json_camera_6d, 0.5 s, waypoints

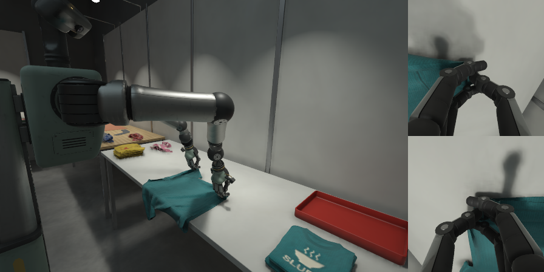R 102 287 995, 21 89 41, -72 42 -56, 0, tips 0 2 141, 23 -6 142, 0 16 150, -23 -6 142. L -51 202 1304, 27 85 44, 69 -50 53, 0, tips 0 -3 141, 23 8 141, 0 -16 149, -23 7 141. Base. Camera 533, 1 -98 -22
{"right": {"position": [0.102, 0.287, 0.995], "rotation": [0.666, 0.176, -0.725, -0.716, 0.423, -0.556], "gripper": 0.000, "thumb": [0.000, 0.002, 0.141], "index": [0.023, -0.006, 0.142], "middle": [0.000, 0.016, 0.150], "ring": [-0.023, -0.006, 0.142]}, "left": {"position": [-0.051, 0.202, 1.304], "rotation": [-0.669, -0.163, 0.725, 0.691, -0.496, 0.526], "gripper": 0.000, "thumb": [0.000, -0.003, 0.141], "index": [0.023, 0.008, 0.141], "middle": [0.000, -0.016, 0.149], "ring": [-0.023, 0.007, 0.141]}, "base": [0.000, 0.000, 0.000]}

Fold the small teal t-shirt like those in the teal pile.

{"right": {"position": [0.104, 0.289, 0.997], "rotation": [0.666, 0.175, -0.725, -0.717, 0.420, -0.557], "gripper": 0.000, "thumb": [0.000, 0.013, 0.133], "index": [0.023, -0.006, 0.142], "middle": [0.000, -0.008, 0.140], "ring": [-0.023, -0.007, 0.141]}, "left": {"position": [-0.049, 0.204, 1.307], "rotation": [-0.662, -0.174, 0.729, 0.702, -0.485, 0.522], "gripper": 0.000, "thumb": [0.000, -0.017, 0.132], "index": [0.023, 0.008, 0.140], "middle": [0.000, 0.005, 0.140], "ring": [-0.023, 0.006, 0.141]}, "base": [0.092, 0.000, 0.000]}
